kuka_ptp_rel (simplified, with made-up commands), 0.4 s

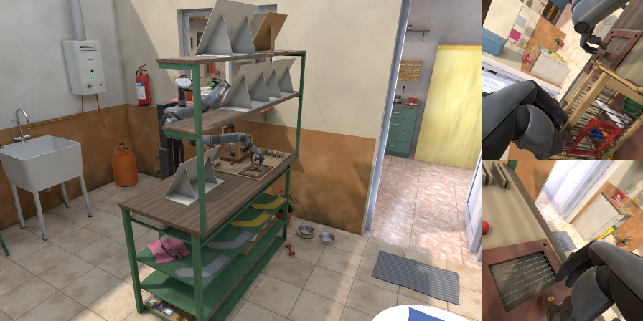R joints 67 18 -51 55 54 -56 11, 753 5 982, 0 0 -100, 84 55 0, 37, tips 17 20 124, 26 73 125, 6 73 125, -13 40 67. L joints 142 86 -112 138 -97 80 -111, 403 164 1186, 9 33 -94, -100 3 -8, 0, tips 17 -38 123, 24 -54 124, 6 -54 124, -14 -43 56. Torso joints 710. Base. Camera 1816 -1952 1857, -49 80 -36, 85 52 0

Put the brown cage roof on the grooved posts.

R: PTP_REL {A1 -1.62, A2 -1.73, A3 -0.93, A4 -3.04, A5 -0.90, A6 3.31, A7 -0.78}
R: GRIP(27.1)
R: SET_thumb({thumb_x -0.1, thumb_y 7.6, thumb_z 0.0})
R: SET_index({index_x -0.8, index_y -6.8, index_z -0.2})
R: SET_middle({middle_x 0.0, middle_y -6.0, middle_z 0.0})
L: PTP_REL {A1 -6.81, A2 -5.63, A3 -2.92, A4 3.10, A5 -9.40, A6 -3.40, A7 10.60}
